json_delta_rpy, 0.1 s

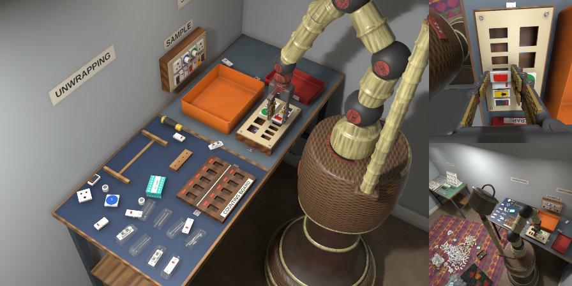R 322 -167 89, 0 0 -100, 94 -35 0, 47. Base. Camera 248 1228 1474, 16 -64 -75, -97 -24 0

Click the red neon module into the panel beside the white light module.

{"arm": {"position": {"x": 0.0, "y": 0.2, "z": -2.3}, "rotation": {"roll": 0.0, "pitch": 0.0, "yaw": 0.3}, "grip": 0.28}}
